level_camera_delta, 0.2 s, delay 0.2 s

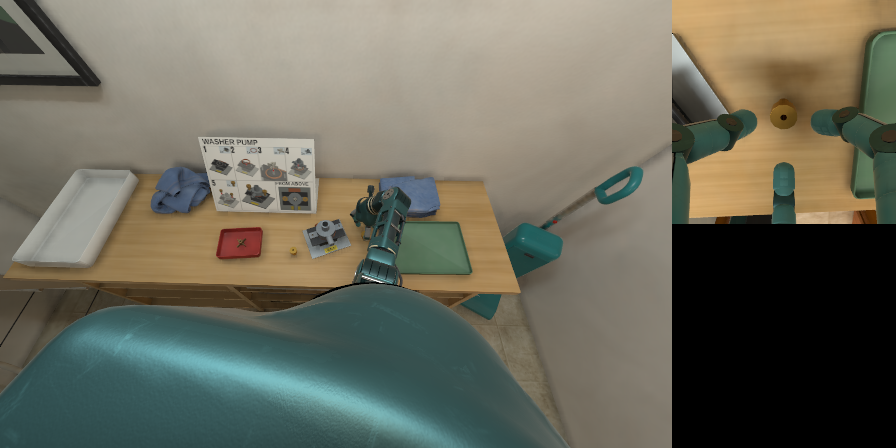R 112 805 446, 0 100 0, 81 0 -58, 49, tips 0 -33 152, 28 16 152, -28 16 152. Base. Camera 885, 0 87 50, 100 0 0

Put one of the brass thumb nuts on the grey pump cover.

R498509499500500500491t500505499i495497499m506497499 B500500500
